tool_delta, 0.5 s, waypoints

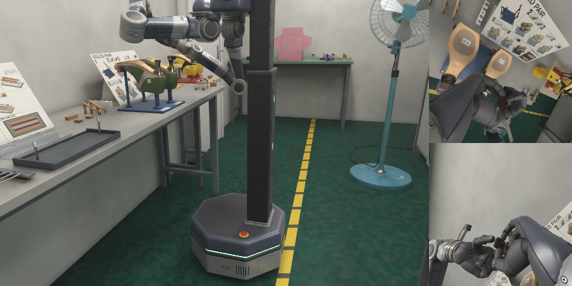R -288 -27 1680, -51 -31 -80, -71 -38 60, 10, tips 17 29 107, 18 63 108, 6 45 63, -10 43 56, -22 42 51. L -285 -30 1681, 49 26 83, 46 -89 1, 28, tips 15 -25 124, 24 -68 126, 7 -69 125, -10 -40 66, -21 -39 60. Base. Camera 1203, -1 32 95, 100 3 0

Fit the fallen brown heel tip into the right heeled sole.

R500500500500500500490t500504498i501494497m500500500r500500500l501500500 L500500500500500500477t502486497i499512498m499509498r500500497l500499498 B500500500
